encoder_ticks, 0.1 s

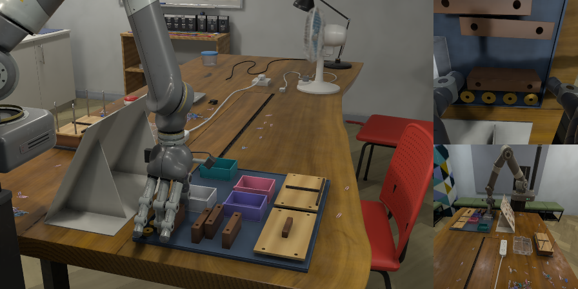R joints 41 37 -32 132 44 28 55, 184 -365 51, 0 0 -100, -100 -1 0, 115, tips 0 -71 176, 30 122 160, 0 68 178, -30 125 157. Torso joints 752. Base. Camera -765 -788 609, 89 30 -35, 32 -95 0
2520,2470,1681,3548,2551,2369,2675,115,0,-71,176,30,122,160,0,68,178,-30,125,157,752,0,0,2048

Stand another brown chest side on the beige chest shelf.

2523,2469,1684,3550,2557,2364,2672,116,0,-70,176,30,126,155,0,68,178,-30,125,157,752,0,0,2048
